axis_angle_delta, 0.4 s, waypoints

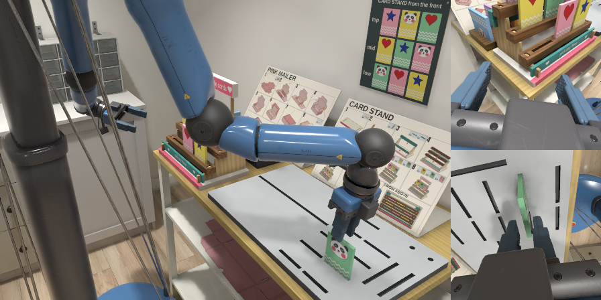R 358 -529 130, 2 17 -99, -99 10 0, 22. L 304 376 119, 65 -71 -25, -76 -62 -19, 94. Base. Camera -253 -914 666, 54 72 -44, 80 -61 -1

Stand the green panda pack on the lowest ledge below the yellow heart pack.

right position: 0.1 0.0 -3.2
left position: 0.0 0.0 0.0
base: 0.0 0.0 0.0
